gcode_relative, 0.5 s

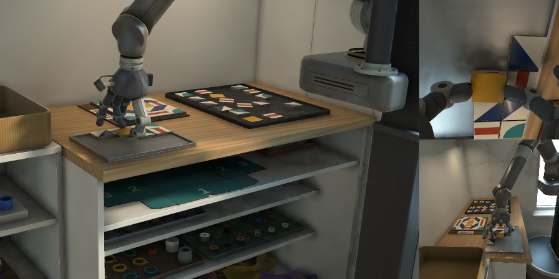R 498 428 29, 9 0 -100, 100 -3 9, 41, tips 0 -34 158, 30 99 174, 0 30 161, -30 100 174. Base. Camera -820 1243 498, 73 -61 -30, -63 -78 4

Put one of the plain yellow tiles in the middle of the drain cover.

G91 G1 X1.3 Y-0.4 Z-11.4 A0.1 B-0.7 C0.0 S26.1
